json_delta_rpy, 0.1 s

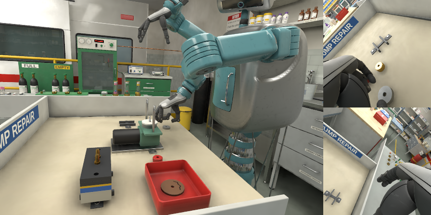R 465 -33 368, 0 0 -100, 100 0 0, 96, tips 15 -12 123, 21 106 124, 4 106 125. L 401 65 22, 0 0 -100, -99 -16 0, 24, tips 16 -20 106, 17 -74 107, 6 -44 74. Base. Camera 535 834 284, -13 -96 -24, -99 12 6

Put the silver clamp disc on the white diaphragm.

{"left": {"position": {"x": 0.0, "y": 0.0, "z": -6.9}}}
